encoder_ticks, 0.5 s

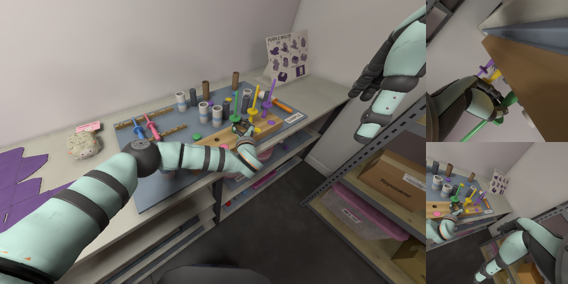R joints 155 74 -83 125 -118 139 -124, 332 -162 1206, -3 1 -100, 86 -51 -3, 81, tips 13 -10 103, 18 89 104, 3 90 105. L joints 88 13 -86 78 16 -100 51, 634 -67 930, 82 56 -5, -57 82 -8, 9, tips 13 -27 105, 18 -48 106, 4 -49 104. Torso joints 186. Base. Head 3 36. Camera 184 3 1303, 68 4 -74, 4 -100 -1
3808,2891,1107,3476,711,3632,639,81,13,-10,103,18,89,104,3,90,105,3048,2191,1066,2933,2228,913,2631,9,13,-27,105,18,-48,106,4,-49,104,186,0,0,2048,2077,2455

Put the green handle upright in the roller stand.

3808,2891,1107,3475,711,3632,638,81,13,-10,103,18,89,104,3,90,105,3045,2188,1064,2928,2224,916,2632,0,13,-28,104,18,-47,105,4,-49,104,186,0,0,2048,2077,2453
